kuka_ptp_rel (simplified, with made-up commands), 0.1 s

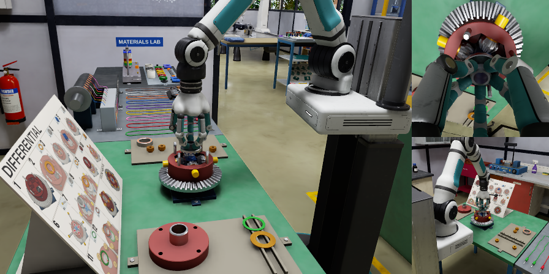R joints -23 27 108 0 46 -138, 532 198 144, 0 0 -100, -95 33 0, 25, tips 0 -20 147, 20 -6 147, 12 17 146, -13 17 147, -19 -6 146. Torso joints 693. Base. Camera 565 1079 513, -8 -92 -37, -100 8 2

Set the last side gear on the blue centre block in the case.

PTP_REL {A1 -0.11, A2 0.41, A3 0.09, A4 -0.35, A5 -0.55, A6 0.37}
GRIP(10.6)
